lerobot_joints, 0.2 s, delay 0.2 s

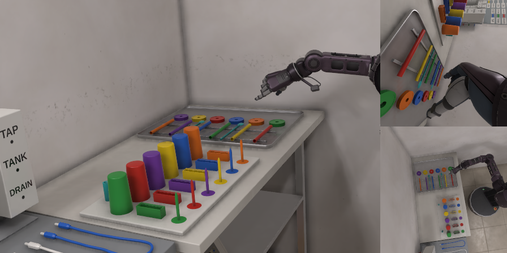R joints 117 115 -110 107 77 -38 -61, 389 -557 130, 48 -62 -62, 79 61 0, 54, tips 13 -7 104, 13 82 106, 5 37 63, -9 34 56, -18 32 50. Torso joints 568. Base. Camera 372 1144 555, 16 -94 -29, -99 -14 -9
{"j1.pos": 117.2, "j2.pos": 115.2, "j3.pos": -110.1, "j4.pos": 107.3, "j5.pos": 77.2, "j6.pos": -37.6, "j7.pos": -60.8, "grip.pos": 66, "thumb_x.pos": 13.1, "thumb_y.pos": -6.9, "thumb_z.pos": 104.2, "index_x.pos": 12.9, "index_y.pos": 81.7, "index_z.pos": 106.1, "middle_x.pos": 5.2, "middle_y.pos": 36.8, "middle_z.pos": 62.6, "ring_x.pos": -8.6, "ring_y.pos": 33.5, "ring_z.pos": 55.8, "little_x.pos": -18.1, "little_y.pos": 32.4, "little_z.pos": 50.2, "t1.pos": 568.0, "forward.pos": 0.0, "left.pos": 0.0, "turn_left.pos": 0.0}

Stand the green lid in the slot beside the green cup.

{"j1.pos": 118.3, "j2.pos": 117.1, "j3.pos": -119.6, "j4.pos": 98.1, "j5.pos": 84.2, "j6.pos": -29.5, "j7.pos": -71.1, "grip.pos": 57, "thumb_x.pos": 13.1, "thumb_y.pos": -2.3, "thumb_z.pos": 104.7, "index_x.pos": 13.0, "index_y.pos": 83.1, "index_z.pos": 105.7, "middle_x.pos": 5.2, "middle_y.pos": 36.8, "middle_z.pos": 61.6, "ring_x.pos": -8.6, "ring_y.pos": 34.5, "ring_z.pos": 55.7, "little_x.pos": -18.1, "little_y.pos": 33.4, "little_z.pos": 50.2, "t1.pos": 569.1, "forward.pos": 0.0, "left.pos": 0.0, "turn_left.pos": 0.0}
